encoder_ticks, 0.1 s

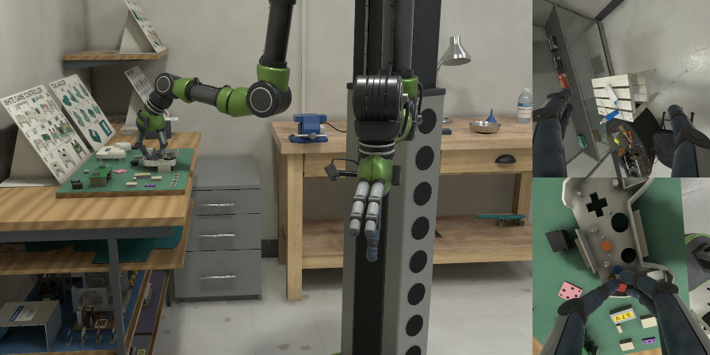R joints 58 1 98 15 -62 157, 340 -596 63, -1 0 -100, -79 61 0, 4, tips 0 -11 145, 12 6 145, -12 13 147. L joints 43 -13 123 -1 -114 -1, 346 470 131, 43 40 -81, -60 -54 -59, 126, tips 0 75 145, 12 -74 147, -12 -74 147. Torso joints 751. Base. Camera 927 1158 474, -48 -84 -26, -87 50 -1
2712,2061,3167,2215,1341,3831,4,0,-11,145,12,6,145,-12,13,147,2538,1905,3448,2041,748,2035,126,0,75,145,12,-74,147,-12,-74,147,751,0,0,2048

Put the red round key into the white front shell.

2712,2060,3167,2215,1341,3831,0,0,-10,145,12,7,146,-12,9,146,2538,1905,3448,2041,748,2035,126,0,75,145,12,-74,147,-12,-74,147,751,0,0,2048
